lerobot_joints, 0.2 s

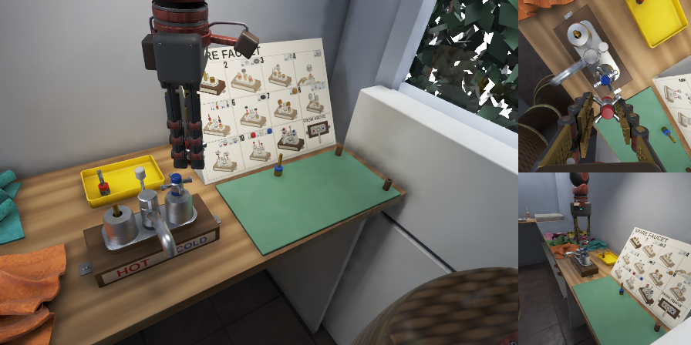R joints -31 9 37 98 -2 36 -48, 468 261 1070, 1 -1 -100, 99 -17 2, 34. Torso joints 380. Camera 57 256 1350, 76 -20 -62, -19 -98 9
{"j1.pos": -31.2, "j2.pos": 8.9, "j3.pos": 36.8, "j4.pos": 98.0, "j5.pos": -1.5, "j6.pos": 35.7, "j7.pos": -47.8, "grip.pos": 26, "t1.pos": 380.2}

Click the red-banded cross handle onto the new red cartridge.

{"j1.pos": -36.6, "j2.pos": 10.4, "j3.pos": 35.6, "j4.pos": 95.6, "j5.pos": 0.0, "j6.pos": 37.8, "j7.pos": -39.7, "grip.pos": 17, "t1.pos": 380.2}
